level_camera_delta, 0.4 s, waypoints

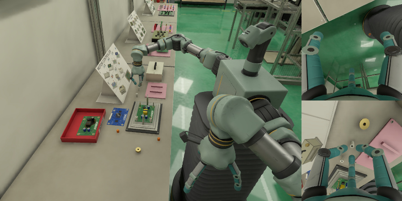R -80 757 1194, 0 100 0, 99 0 -12, 25, tips 0 -21 146, 18 10 147, -18 10 147. L 176 512 317, 0 100 0, -5 0 100, 142, tips 0 82 147, 71 -41 147, -71 -41 147. Base. Camera 823, 1 61 79, 100 -1 0

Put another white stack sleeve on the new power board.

R501540497500500500501t500500500i500500500m499500500 L500500500 B500500500
